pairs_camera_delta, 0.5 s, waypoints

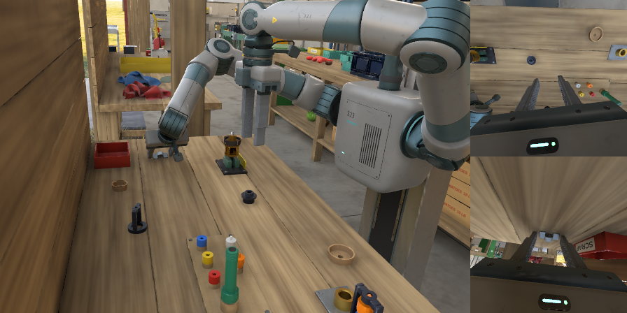R -259 -11 1306, -32 33 89, -92 10 -37, 62. L 41 -47 885, -5 93 36, 43 35 -83, 50. Base. Camera 494, 5 -93 -36

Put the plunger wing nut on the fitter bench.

R: position x=+0 y=-3 z=-1 rotation rx=+0.1 ry=-0.1 rz=-0.1 grip=-21 | L: position x=-2 y=-3 z=+10 rotation rx=+0.0 ry=+0.1 rz=+0.0 | base forward=+0 left=+0 turn_left=+0.0
